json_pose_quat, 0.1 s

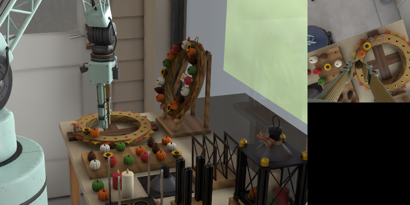R 667 -435 116, -1 0 -100, 89 -46 -1, 29. Base. Camera -1123 -54 858, 89 -29 -35, -31 -95 1
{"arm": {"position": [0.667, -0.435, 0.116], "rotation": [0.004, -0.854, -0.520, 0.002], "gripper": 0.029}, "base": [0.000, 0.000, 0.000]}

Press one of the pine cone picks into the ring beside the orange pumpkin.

{"arm": {"position": [0.667, -0.435, 0.115], "rotation": [0.004, -0.852, -0.524, 0.003], "gripper": 0.000}}
